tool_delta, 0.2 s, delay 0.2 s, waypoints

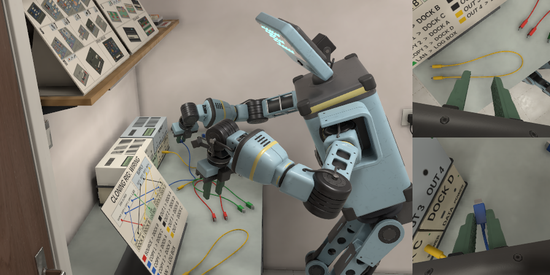R -155 828 2049, -26 79 56, 91 0 42, 16. L -14 676 1253, -17 96 24, 82 0 57, 33. Base. Camera 900, -2 37 93, 100 5 0

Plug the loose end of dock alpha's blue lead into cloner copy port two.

R472456424511496483496 L500501500500500498500 B500500500
